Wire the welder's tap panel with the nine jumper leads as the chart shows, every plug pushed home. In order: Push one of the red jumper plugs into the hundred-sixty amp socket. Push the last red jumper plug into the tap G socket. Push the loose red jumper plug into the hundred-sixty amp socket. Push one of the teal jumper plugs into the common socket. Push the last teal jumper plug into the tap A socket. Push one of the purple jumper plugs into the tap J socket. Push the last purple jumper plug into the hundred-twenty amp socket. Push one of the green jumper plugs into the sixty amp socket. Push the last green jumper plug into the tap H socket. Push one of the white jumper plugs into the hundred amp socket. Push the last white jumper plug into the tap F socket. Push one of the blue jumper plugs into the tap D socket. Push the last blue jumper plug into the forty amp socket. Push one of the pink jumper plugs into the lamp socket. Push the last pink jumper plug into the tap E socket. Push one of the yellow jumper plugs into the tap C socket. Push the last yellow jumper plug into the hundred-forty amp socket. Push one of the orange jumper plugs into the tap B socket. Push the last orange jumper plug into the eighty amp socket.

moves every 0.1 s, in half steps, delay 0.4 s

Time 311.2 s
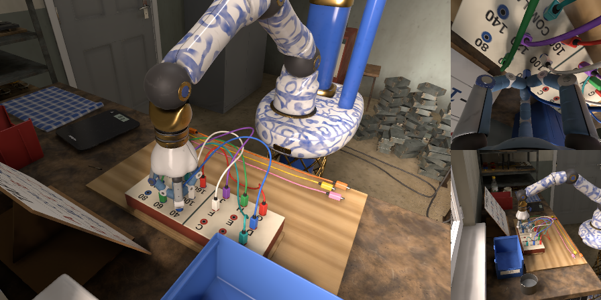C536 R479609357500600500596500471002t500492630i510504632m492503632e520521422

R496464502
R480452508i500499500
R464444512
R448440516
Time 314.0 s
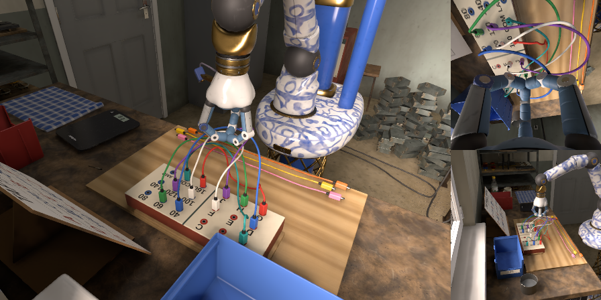C536 R506587376499600499597501524002t500490631i508504631m492503631e539495446

R500552502
R500526500
R500494500
R500468500i501501500
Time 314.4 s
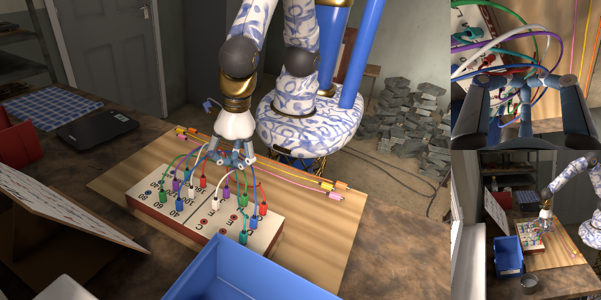C536 R508609383500600500597500524007t500488632i510505632m490506632e535498442

R500438500
R500414500m499500500
R500404500
R500406500
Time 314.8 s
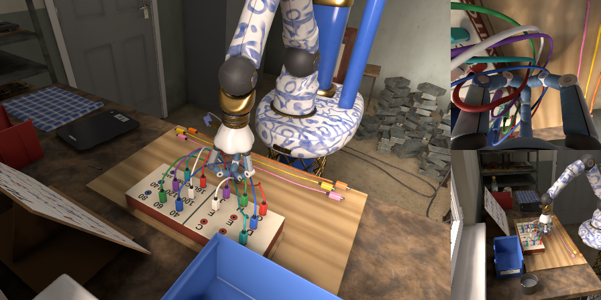C536 R508613383500600500597500524007t500488632i510505632m490506632e535498442

R500418498
R500436498
R500466500
hold
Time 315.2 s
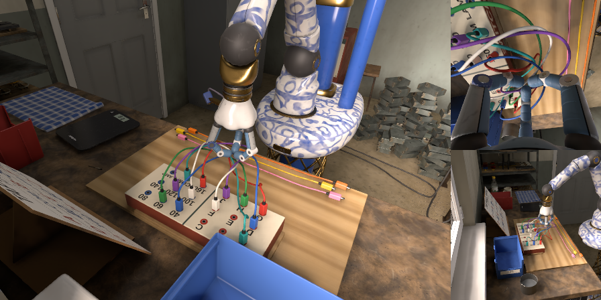C536 R508594383500600499597501524009t500488632i511506632m489506632e541493449

hold
hold
hold
R490496516502506506500t500497500i502501500m498501500
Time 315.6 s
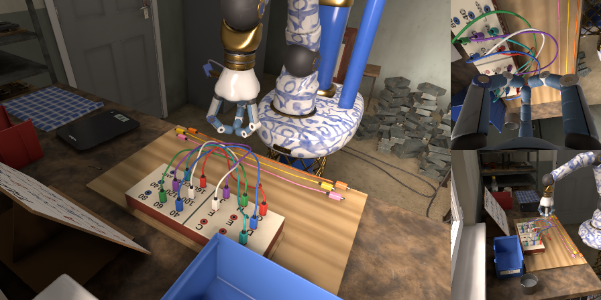C536 R508583383500600500597500524009t500488632i511506632m489506632e543492452

R478492536502514512500t500495500i504502500m496502500
R468488558504524520500i503502500
R460486576506532526500
R452488588506536530500
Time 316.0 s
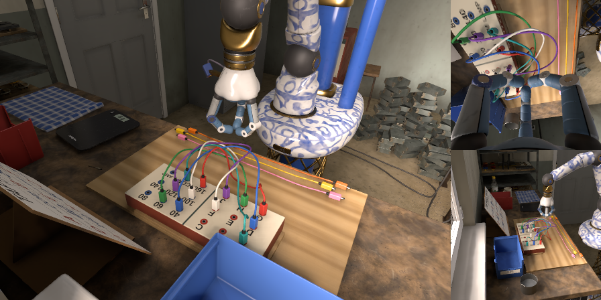C536 R508583384499600500597501523009t500488632i511506632m489506632e544492452

R446494598506540534500
R444508600508542536500
R446524598508542534500
R450546590508538532500
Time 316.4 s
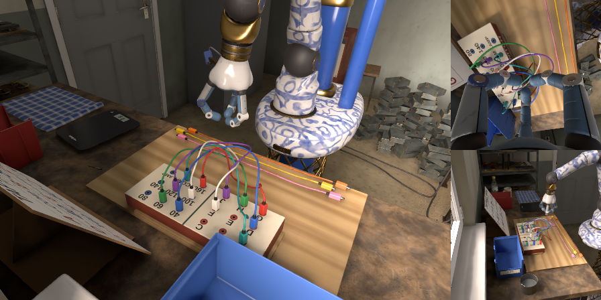C536 R500581397484599504599516504017t500483632i514508632m486508632e551488461

R452564582508536532500
R456578574506532528500
R462586566506528524500
R472584550504520520500
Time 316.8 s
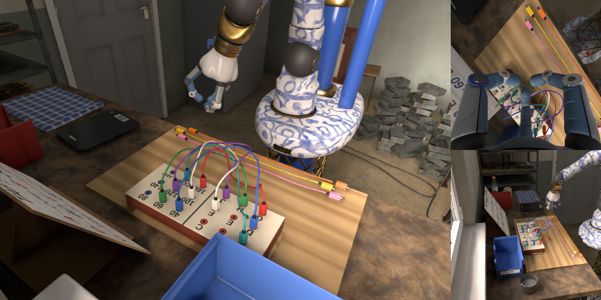C536 R487584419463591516588540476017t500483632i514508632m485508632e553487465

R482576532502514514500
R492560518
R498544508502502504500
R500526502
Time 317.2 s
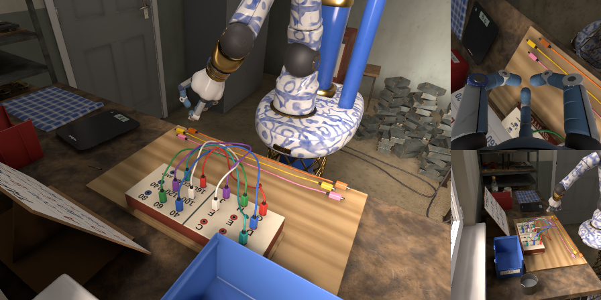C536 R477601435452582530572557460017t500483632i514508632m485508632e544491456

R500512498
R500504500
hold
hold
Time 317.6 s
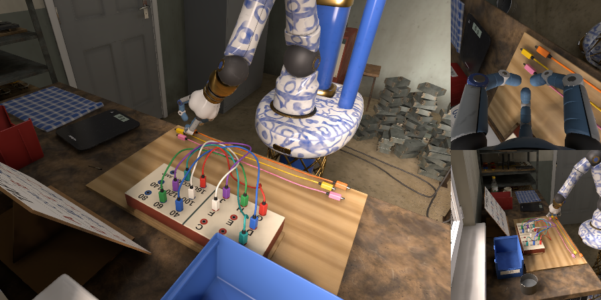C536 R475613438449580533567561457017t500483632i514508632m485508632e538494449

R490522504
R482544510
R482546508
R490534506
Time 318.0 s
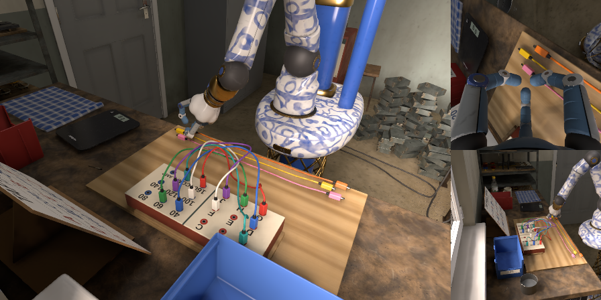C536 R475614438449580533567561457017t500483632i514508632m485508632e538495448

R498524504
R500518502
R500512500
R500510500
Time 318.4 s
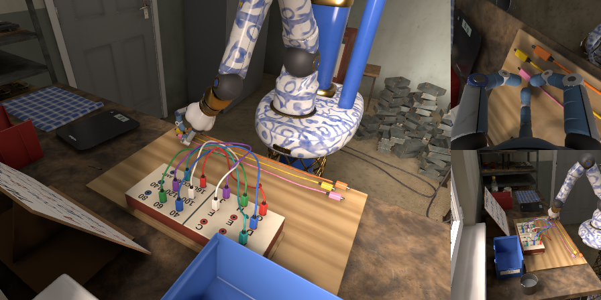C536 R472623439449580533567560457017t500483632i514508632m485508632e532500442

R498508500
Ri501502502m501502501
Ri501503502
Ri501504502m501503501
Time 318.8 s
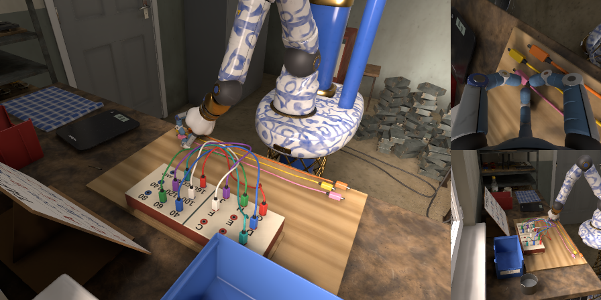C536 R472625440449580533567560457016t500483632i514506631m485506632e530501440

Rt500503500i498502502m502502501
Rt500505500i496500501m504500501
hold
Rt500504500i495500500m505499500
Rt500499500i499502500m506499500
Rt500499500m505498500
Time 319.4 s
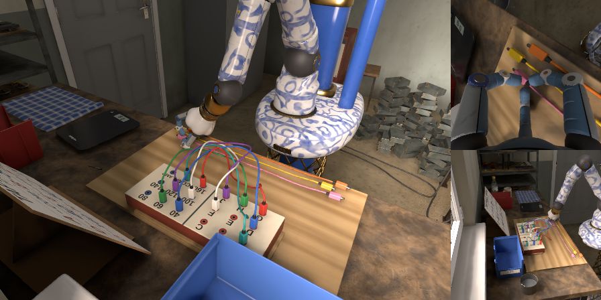C536 R473626439450580532567560457014t500485632i514506632m486506632e530501440

Rm502499500
Rt500503499i495499498m504499497
Rt500504498i493499497m504499496
hold
